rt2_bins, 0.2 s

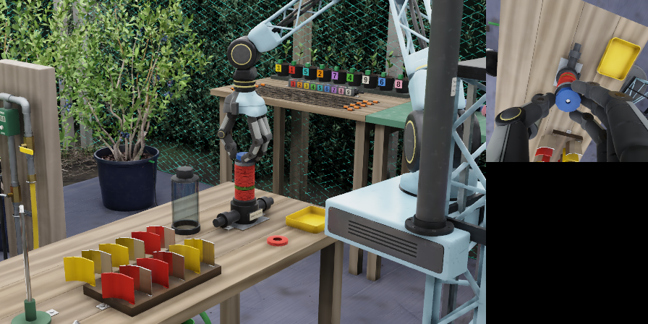R 666 18 203, 0 0 -100, -92 -39 0, 44, tips 0 -32 176, 30 16 174, 0 35 179, -30 16 174. Camera -770 1302 745, 72 -64 -28, -66 -75 0

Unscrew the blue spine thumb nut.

0 127 127 129 126 128 62 161 128 120 129 128 142 130 128 134 128 128 140 130
